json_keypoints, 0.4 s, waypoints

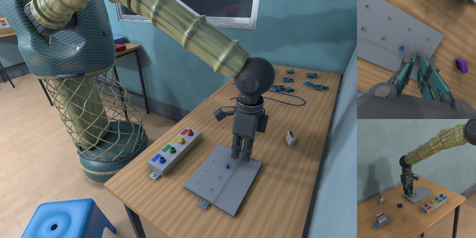R 931 -570 45, -1 0 -100, 22 98 0, 17. Camera 889 -1018 465, -25 78 -57, 96 25 -7
{"arm": {"points": [932.1, -570.2, 165.4, 927.4, -588.0, 45.3, 935.5, -551.5, 45.4]}}

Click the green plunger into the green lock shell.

{"arm": {"points": [932.2, -570.1, 154.9, 928.0, -588.0, 34.9, 935.8, -551.4, 35.0]}}
